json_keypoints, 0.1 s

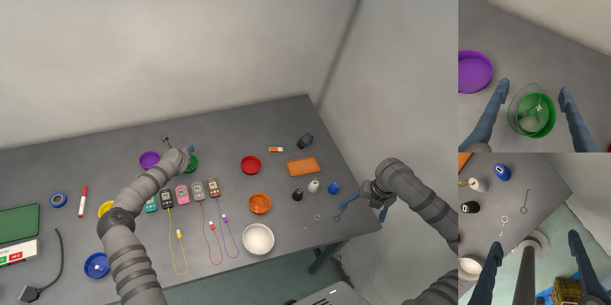R 435 -385 193, 0 0 -100, -42 -91 0, 124. L 814 245 68, 67 -2 -74, 21 -95 21, 96. Camera 19 162 1227, 56 -9 -83, -10 -99 4
{"right": {"points": [434.9, -384.8, 312.8, 465.3, -319.8, 192.6, 404.3, -450.2, 192.9]}, "left": {"points": [733.7, 247.9, 157.0, 826.0, 190.2, 80.3, 802.0, 300.5, 55.4]}}

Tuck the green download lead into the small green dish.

{"right": {"points": [435.0, -384.7, 312.7, 465.5, -319.7, 192.6, 404.4, -450.1, 192.9]}, "left": {"points": [741.8, 227.9, 156.0, 831.0, 202.8, 70.8, 807.7, 273.7, 59.1]}}
